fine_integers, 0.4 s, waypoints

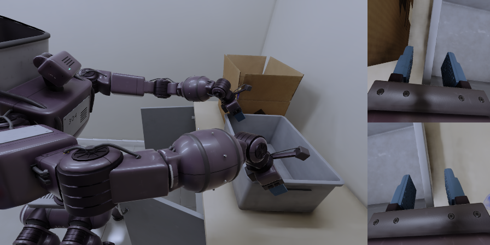R 919 -272 1080, 65 0 -76, 0 -100 0, 50. L 919 119 1077, 64 1 -77, 0 -100 -2, 50. Camera 633 -596 1494, 2 83 -55, 100 1 4
91921,-27194,108038,-29450,81,-10848,5047,91908,11902,107670,-29356,108,-10702,4970

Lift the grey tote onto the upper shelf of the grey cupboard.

92131,-27199,107828,-29432,80,-10935,1047,92098,11990,107496,-29328,124,-10768,971
